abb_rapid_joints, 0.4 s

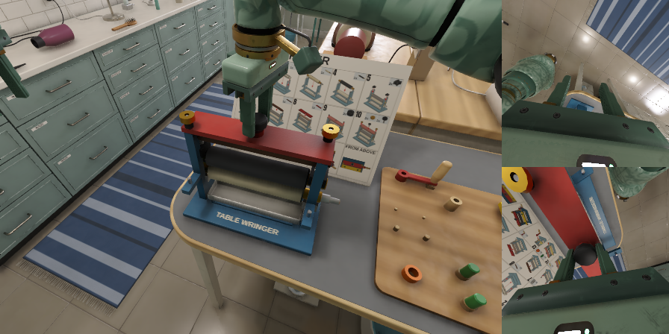R joints 117 0 -92 65 -113 115 145, 531 42 251, 1 1 -100, -89 45 -1, 38. L joints 141 64 -117 83 -120 127 -116, 496 464 286, 0 1 -100, 100 5 0, 54. Torso joints 262. Base. Head 7 45. Camera 178 10 498, 70 8 -71, 12 -99 0
T_ROB_R: MoveAbsJ [117.5,-0.4,-92.4,65.4,-112.6,115.4,144.7], vmax, fine, tool0;
T_ROB_R: g_MoveTo 38.2;
T_ROB_L: MoveAbsJ [140.7,64.2,-117.3,82.6,-120.3,126.9,-116.4], vmax, fine, tool0;
T_ROB_L: g_MoveTo 53.7;
Set_torso [261.8];
Set_base [0.0,0.0,0.0];
Set_head [6.7,45.3];

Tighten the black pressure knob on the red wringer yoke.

T_ROB_R: MoveAbsJ [117.2,-0.5,-91.7,64.9,-113.7,116.3,155.0], vmax, fine, tool0;
T_ROB_R: g_MoveTo 28.8;
T_ROB_L: MoveAbsJ [140.6,64.1,-117.3,82.6,-120.3,126.9,-116.4], vmax, fine, tool0;
Set_base [0.0,-0.1,0.0];
Set_head [6.8,45.3];
